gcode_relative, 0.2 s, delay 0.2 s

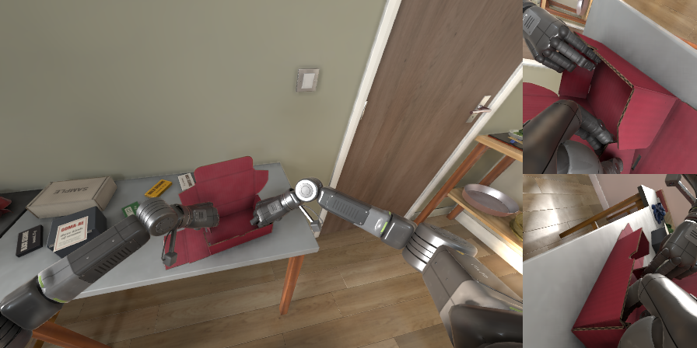R 499 -131 822, 39 14 -91, -20 98 6, 23, tips 15 20 125, 23 56 127, 6 60 123, -10 41 68, -21 39 60. L 529 59 838, 52 8 -85, -3 100 8, 0, tips 16 -40 123, 21 -54 125, 6 -49 123, -10 -43 56, -22 -42 51. Base. Head -14 37. Camera 97 -21 1389, 75 -19 -63, -24 -97 1

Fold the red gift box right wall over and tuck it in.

T1 G91 G1 X1.0 Y-2.3 Z1.8 A-4.6 B-1.1 C-1.9 S0.0
T1 M100 (thumb) 1.0 5.2 -2.4
T1 M100 (index) -0.3 -4.1 -0.4
T1 M100 (middle) 0.2 -3.6 -0.9
T1 M100 (ring) 0.2 -0.2 -1.1
T1 M100 (little) 0.0 0.6 -1.6
